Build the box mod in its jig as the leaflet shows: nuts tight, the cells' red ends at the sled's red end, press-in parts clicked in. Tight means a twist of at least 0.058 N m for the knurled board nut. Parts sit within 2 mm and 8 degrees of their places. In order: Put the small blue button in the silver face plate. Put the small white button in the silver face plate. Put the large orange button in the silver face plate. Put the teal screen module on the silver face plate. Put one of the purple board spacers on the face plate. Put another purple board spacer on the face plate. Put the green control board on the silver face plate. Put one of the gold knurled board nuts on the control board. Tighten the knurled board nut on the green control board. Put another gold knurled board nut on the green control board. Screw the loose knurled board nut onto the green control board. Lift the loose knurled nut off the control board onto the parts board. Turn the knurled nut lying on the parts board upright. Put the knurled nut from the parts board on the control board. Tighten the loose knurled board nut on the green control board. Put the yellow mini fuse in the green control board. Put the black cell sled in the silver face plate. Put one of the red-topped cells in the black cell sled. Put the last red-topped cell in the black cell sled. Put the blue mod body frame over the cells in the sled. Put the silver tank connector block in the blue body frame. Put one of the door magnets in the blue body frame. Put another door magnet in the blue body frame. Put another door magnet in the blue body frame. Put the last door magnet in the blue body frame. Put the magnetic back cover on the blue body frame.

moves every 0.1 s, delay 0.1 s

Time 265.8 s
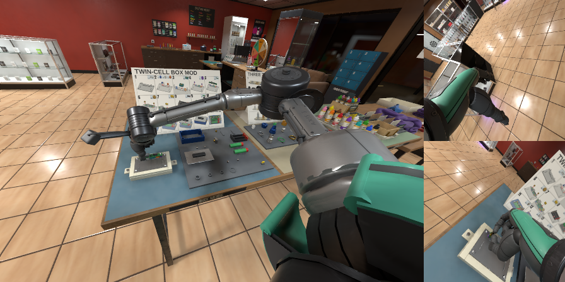C536 R445587341496600504450494586000t517536607i519555609m507545563r490543556l478542551e541520332 L366524246500600499595500470096t515512623i521394624m504394625r487393622l472396602e391525169 E460530

hold
R500500500500501500500
R500500500500502500500
hold
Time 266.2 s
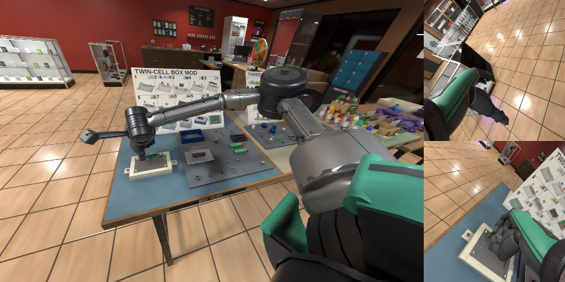C536 R445587341496600504452494587000t517536607i519555609m507545563r490543556l478542551e541520332 L366524246500600499595500470096t515512623i521394624m504394625r487393622l472396602e391525169 E460530

R500500500500501500500
R500500500500501500500
R500500500500502500500
hold
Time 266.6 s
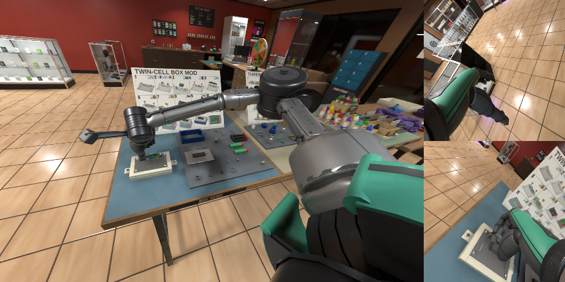C536 R445587341496600504453494588000t517536607i519555609m507545563r490543556l478542551e540520332 L366524246500600499595500470096t515512623i521394624m504394625r487393622l472396602e391525169 E460530

R500500500500502500500
hold
R500500500500501500500
R500500500500501500500
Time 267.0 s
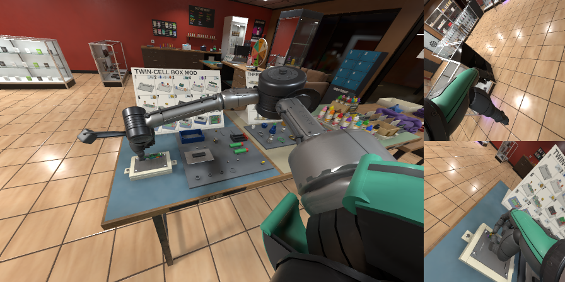C536 R445587341496600504455494589000t517536607i519554609m507545563r490543556l478542551e540520332 L366524246500600499595500470096t515512623i521394624m504394625r487393622l472396602e391525169 E460530

R500500500500502500500
hold
R500500500500502500500
hold
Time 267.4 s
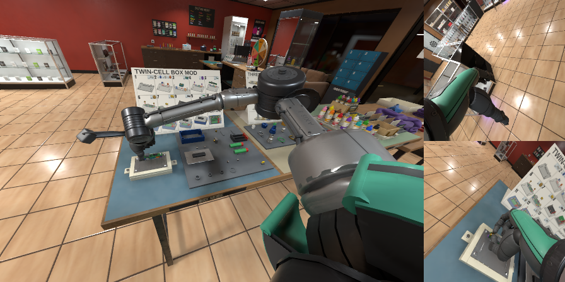C536 R445587341496600504457495590000t517536607i519554609m507545563r490543556l478542551e540520332 L366524246500600499595500470096t515512623i521394624m504394625r487393622l472396602e391525169 E460530

R500500500500499500500
R500500500500499500500
hold
hold
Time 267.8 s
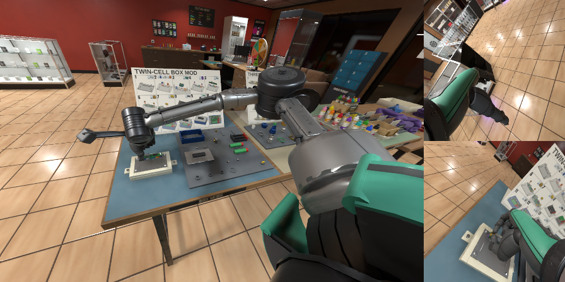C536 R445587341496600504457495590000t517536607i519555609m507545563r490543556l478542551e540520332 L366524246500600499595500470096t515512623i521394624m504394625r487393622l472396602e391525169 E460530

hold
Rt502516490i503484489
Rt501505497i501495497
Rt500499500i500501500
Rt500498500
Rt500497500i500503500
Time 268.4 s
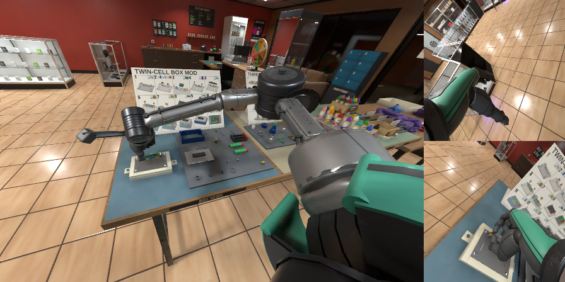C536 R445587341496600504457495590000t517536607i519555609m507545563r490543556l478542551e540520332 L366524246500600499595500470096t515512623i521394624m504394625r487393622l472396602e391525169 E460530

Rt500497500i499504500m500500501r500500501
Rt500493501i498509499m500499505r500500503l500500503
Rt500491500i498511499m500500506r500498505l501498505
Rt500494500m499500506r500496505l501497504
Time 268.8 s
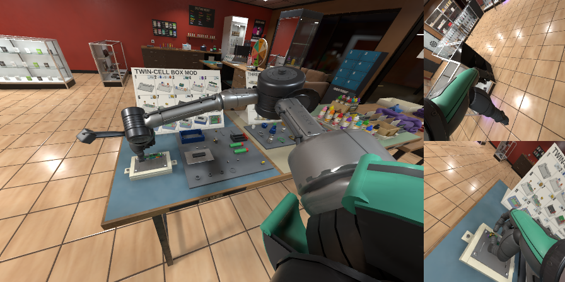C536 R445588341496600504457495590006t517532607i518559608m507544565r490543557l478542552e540520332 L366524246500600499595500470096t515512623i521394624m504394625r487393622l472396602e391525169 E460530

Rm499500506r500498505l501498504
Rr500499505l500499504
Rm500499503l500500503
hold
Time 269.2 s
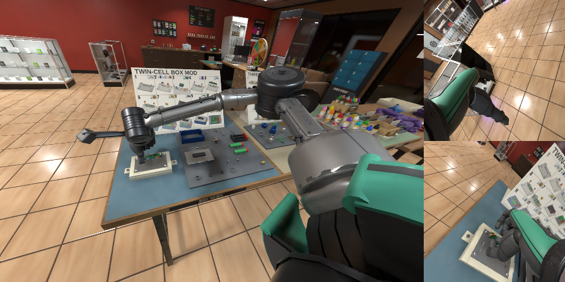C536 R445588341496600504457495590016t517526607i517568608m506544573r490540565l479539558e540520332 L366524246500600499595500470096t515512623i521394624m504394625r487393622l472396602e391525169 E460530

Rm500500501
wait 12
R500499500500498500500
R500499500500497500500
R500499500500496500500
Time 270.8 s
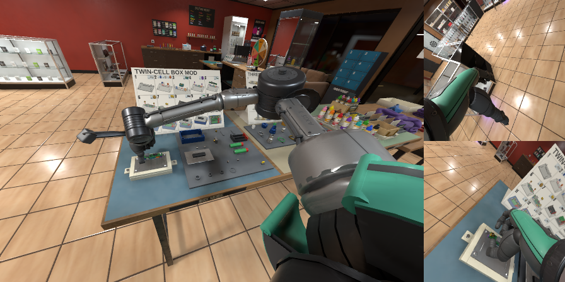C536 R445587341496600504456495589016t517526607i517568608m506544574r490540566l479539559e540520332 L366524246500600499595500470096t515512623i521394624m504394625r487393622l472396602e391525169 E460530

R500500500500496500500
R500500500500496500500
R500500500500496500500
R500500500500496500500
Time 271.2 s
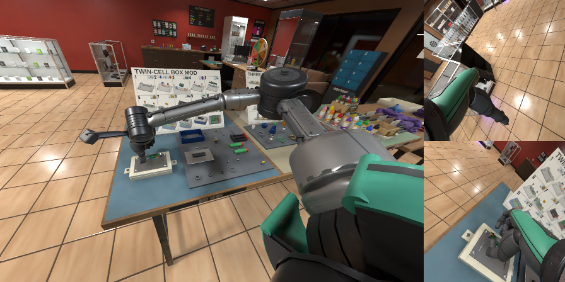C536 R444587341496600504451495587016t517526607i517568608m506544574r490540566l479539559e541520332 L366524246500600499595500470096t515512623i521394624m504394625r487393622l472396602e391525169 E460530

R501500500500496500500
R501500500501496500500
R500500500501496500500
R500499500500496499500
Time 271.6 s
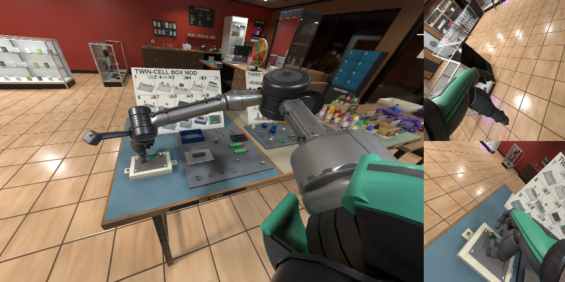C536 R445588342496600505445494584016t517526607i517568608m506544574r490540566l479539559e543521332 L366524246500600499595500470096t515512623i521394624m504394625r487393622l472396602e391525169 E460530

R500499500500496499500
hold
hold
hold
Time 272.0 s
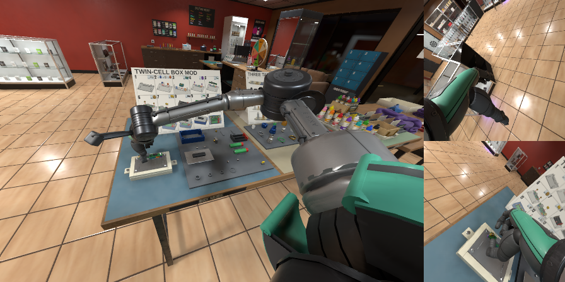C536 R444587342496600505442494581016t517526607i517568608m506544574r490540566l479539559e544521332 L366524246500600499595500470096t515512623i521394624m504394625r487393622l472396602e391525169 E460530

R500501499t501505500i501495500
R500502498
Ri500495500
Rt500502500i500497500
R500500500
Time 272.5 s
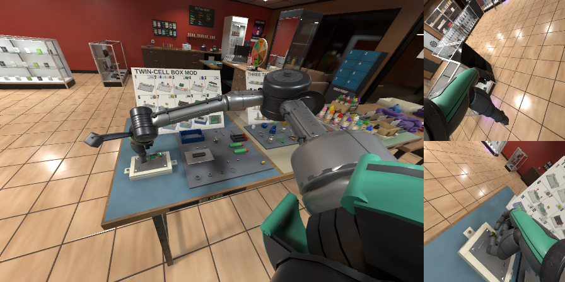C536 R444588341496600505442494581008t518531607i518563608m506544574r490540566l479539559e543521332 L366524246500600499595500470096t515512623i521394624m504394625r487393622l472396602e391525169 E460530

Ri500499500
Rt500500499i501497499m500500499r500500499
Ri500499500m500500501r500500501
Rt500501499i500498499m501500500r500501500
Rt500501500i500501500m500500501r500500501
Ri500501500
hold
Rt500502500i500498500
Rt500505500i500496500
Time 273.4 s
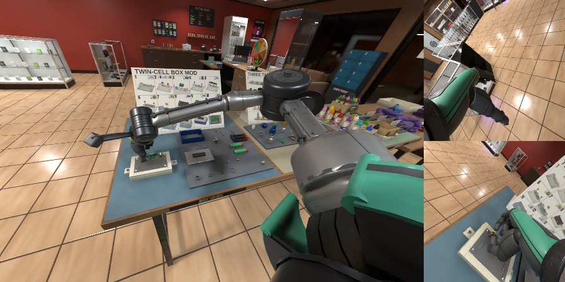C536 R444588341496600505442494581006t518532606i518562607m506543575r490540566l479539559e543521332 L366524246500600499595500470096t515512623i521394624m504394625r487393622l472396602e391525169 E460530

Ri500495500
Ri501495500
R500500500t500497500i501495500
Ri501495500
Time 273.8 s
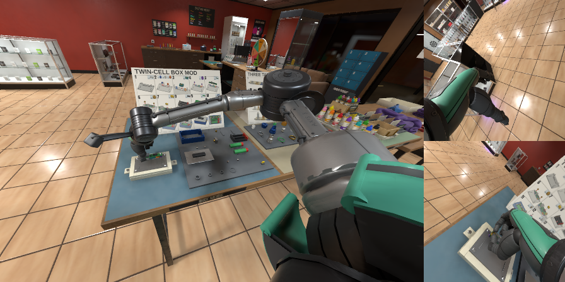C536 R444588341496600505442494581000t518536606i519556608m506543574r490540566l479539559e543521332 L366524246500600499595500470096t515512623i521394624m504394625r487393622l472396602e391525169 E460530

Rt500502498i500497498m500500499r500500499
Rm500500498r500500498l500500499
R501500499500501500500t500505499i500497498
R501500499500507501500m500500498r500500498l500500498
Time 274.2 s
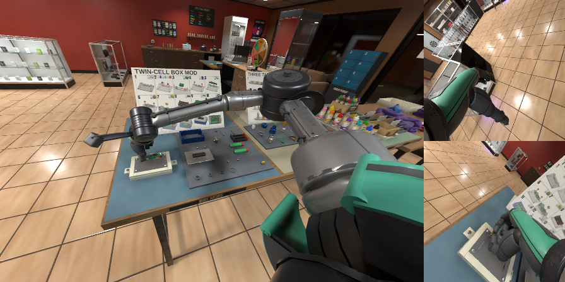C536 R444588341496600505442494581000t518535606i519555607m506543573r490540565l479539559e543521332 L366524246500600499595500470096t515512623i521394624m504394625r487393622l472396602e391525169 E460530

R500500499500513501500
R500500500500516500500e483495498
R500500500500517499500i501495498m500500499r500501499
R500500499500517500500
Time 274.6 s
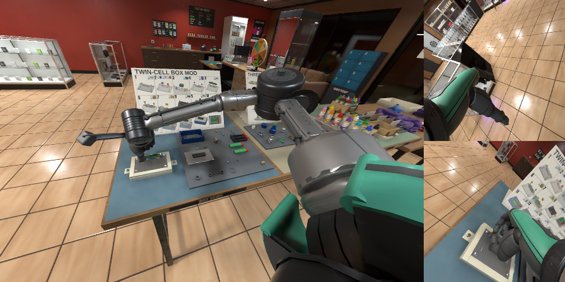C536 R444588341497600505460494592000t517535606i519555608m506544572r490540564l478539557e538520331 L366524246500600499595500470096t515512623i521394624m504394625r487393622l472396602e391524169 E460530

R501501499500517500500t502505498i501494497m500500499l501500499
R501501499500517500500
R500501499500517500500t502506497i501493496m500500499r500500499
R500501499500517500500
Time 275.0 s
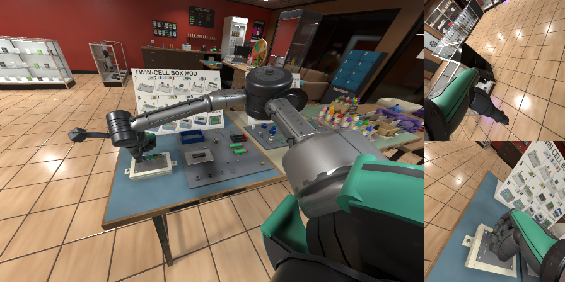C536 R445588341498600506484494599000t516535606i519555608m506544571r490541563l479539556e531521331 L365524246500600499595500470096t515512623i521394624m504394625r487393622l472396602e391525169 E460530

R500501499500517499500t503508496m500500498r500500499l500501499e482498496
R500501499500517499500
R500500499500516500500t504509496i502492496r500500499
R500500499500510500500
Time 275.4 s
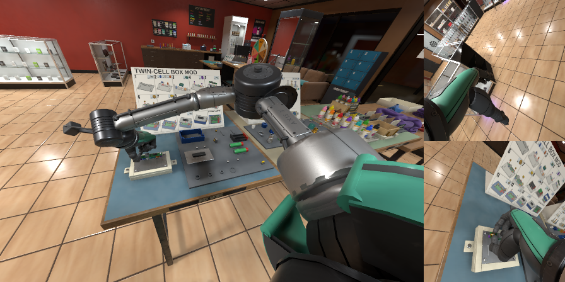C536 R445588341499600506508494600000t516535606i519554607m506544569r490541562l479540556e525520329 L366523246500600499595500470096t515512623i521394624m504394625r487393622l472396602e391525169 E460530

Rt504510495i502491496r500500499
hold
Rt503512494i500490494m500500499l500500499
hold
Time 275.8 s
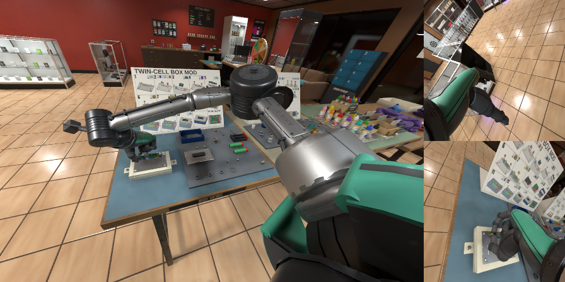C536 R445588341500600506511494599000t517535607i523554608m506544569r490541561l479540555e524520329 L366523246500600499595500470096t515512623i521394624m504394625r487393622l472396602e391525169 E460530

Rt503513493i500489493r500501499
hold
Rt505514492i503488493m500500499r499501499l500500499
hold
Rt504512493i502490494r500500499
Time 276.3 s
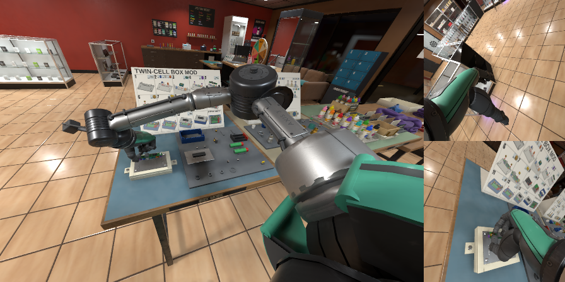C536 R445588341500600506511494599000t516535606i519554608m506544567r490542560l478540554e524520329 L366523246500600499595500470096t515512623i521394624m504394625r487393622l472396602e391525169 E460530

Rt502505498i501496498
Rt500499500i499500500m500500501r501500501l500500501
Ri498501500r500500501
Rt499497500i499502500
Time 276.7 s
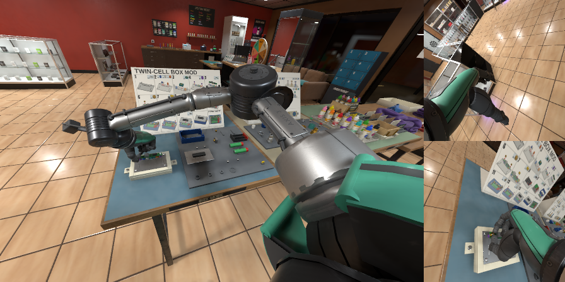C536 R445588341500600506511494599000t516535606i519555608m506543568r491542560l478540554e524520329 L366523246500600499595500470096t515512623i521394624m504394625r487393622l472396602e391525169 E460530

Rt500497500i500503500
Rt500496500i499505500
Rt500498500i499505500
Rt501500500i499504500m500500502r500500502l500500502
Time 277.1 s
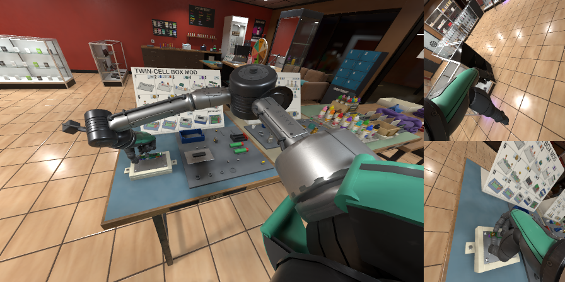C536 R445588340500600506511494599005t515532606i518559608m506544568r490542560l478540555e524520329 L366523246500600499595500470096t515512623i521394624m504394625r487393622l472396602e391525169 E460530

Rm500500505r500498503
Rt502501500i500501500m500500505r500498503
Rm500500503r500499503l500500502
Rt501500500m500500502
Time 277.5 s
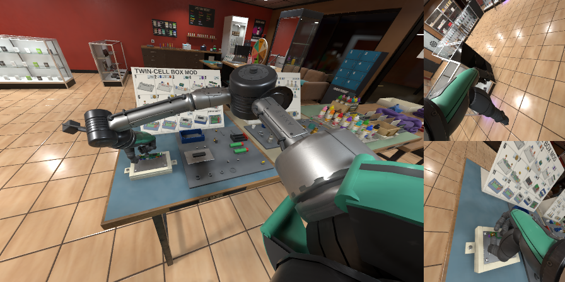C536 R445588340500600506511494599006t517532606i518562608m506543573r490540564l478540557e524520329 L366523246500600499595500470096t515512623i521394624m504394625r487393622l472396602e391525169 E460530

Rr500500502
R500500500l501500501
Rl501499502
hold
Rl500499501
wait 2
R500500500500492500500
R500500500500484500500
